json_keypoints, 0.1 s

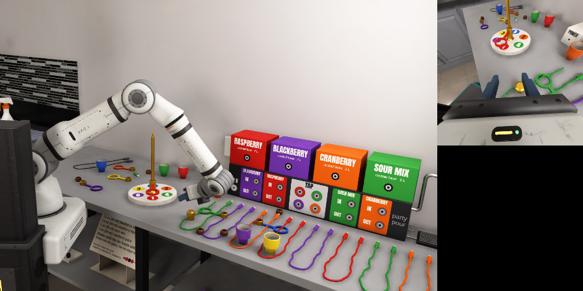R 203 -481 966, 69 49 -53, 58 -81 0, 50. Base. Camera -1110 -522 1518, 97 -5 -26, -4 -100 5
{"arm": {"points": [119.9, -540.2, 1030.5, 182.2, -452.8, 966.3, 223.0, -510.1, 966.4]}, "base": [0.0, 0.0, 0.000]}

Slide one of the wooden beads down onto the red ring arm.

{"arm": {"points": [74.1, -565.8, 1015.3, 134.3, -483.9, 942.5, 173.0, -542.6, 942.3]}, "base": [-0.1, 0.0, 0.000]}
